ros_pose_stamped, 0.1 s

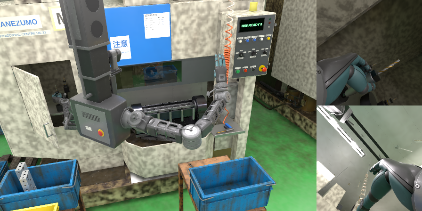R 509 -522 1582, 81 49 33, -29 -15 94, 96, tips 15 -12 123, 21 106 124, 4 106 125, -13 107 122. L 341 967 1145, 73 68 5, 68 -73 2, 21, tips 15 -29 124, 24 -64 125, 7 -65 125, -10 -43 56. Base. Camera -864 -997 2039, 74 50 -46, 53 -84 -5
right_pose: {position: {x: 0.5090, y: -0.5218, z: 1.5824}, orientation: {x: 0.278, y: 0.508, z: 0.707, w: 0.406}}
right_gripper: {position: 0.0960}
right_thumb: {thumb_x: 0.0149, thumb_y: -0.0120, thumb_z: 0.1231}
right_index: {index_x: 0.0211, index_y: 0.1057, index_z: 0.1242}
right_middle: {middle_x: 0.0040, middle_y: 0.1063, middle_z: 0.1253}
right_ring: {ring_x: -0.0125, ring_y: 0.1067, ring_z: 0.1216}
left_pose: {position: {x: 0.3409, y: 0.9669, z: 1.1447}, orientation: {x: -0.640, y: -0.259, z: -0.675, w: 0.261}}
left_gripper: {position: 0.0210}
left_thumb: {thumb_x: 0.0155, thumb_y: -0.0286, thumb_z: 0.1240}
left_index: {index_x: 0.0241, index_y: -0.0643, index_z: 0.1254}
left_middle: {middle_x: 0.0069, middle_y: -0.0649, middle_z: 0.1247}
left_ring: {ring_x: -0.0101, ring_y: -0.0429, ring_z: 0.0555}
base: {forward: 0.0000, left: 0.0000, turn_left: 0.000}

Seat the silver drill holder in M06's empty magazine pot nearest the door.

right_pose: {position: {x: 0.5090, y: -0.5215, z: 1.5822}, orientation: {x: 0.279, y: 0.507, z: 0.707, w: 0.406}}
right_index: {index_x: 0.0211, index_y: 0.1056, index_z: 0.1243}
right_ring: {ring_x: -0.0126, ring_y: 0.1067, ring_z: 0.1216}
left_pose: {position: {x: 0.3401, y: 0.9990, z: 1.1530}, orientation: {x: -0.658, y: -0.254, z: -0.662, w: 0.255}}
left_gripper: {position: 0.0059}
left_thumb: {thumb_x: 0.0206, thumb_y: -0.0575, thumb_z: 0.1131}
left_index: {index_x: 0.0217, index_y: -0.0484, index_z: 0.1204}
left_middle: {middle_x: 0.0058, middle_y: -0.0503, middle_z: 0.1183}
left_ring: {ring_x: -0.0101, ring_y: -0.0422, ring_z: 0.0562}
base: {forward: 0.0001, left: -0.0001, turn_left: 0.000}
